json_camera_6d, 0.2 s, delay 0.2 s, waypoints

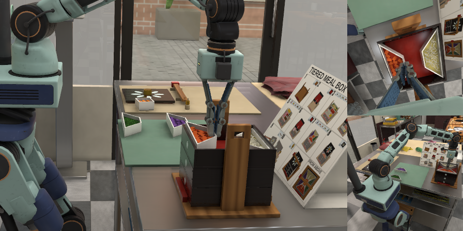R 95 29 1356, -6 96 28, 99 2 14, 2. Base. Camera 578, 5 -96 -28
{"arm": {"position": [0.095, 0.029, 1.356], "rotation": [-0.131, -0.290, 0.948, 0.990, 0.021, 0.143], "gripper": 0.002}, "base": [0.000, 0.000, 0.000]}

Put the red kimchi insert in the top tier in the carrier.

{"arm": {"position": [0.095, 0.045, 1.361], "rotation": [-0.136, -0.282, 0.950, 0.989, 0.011, 0.145], "gripper": 0.000}, "base": [0.000, -0.001, 0.000]}
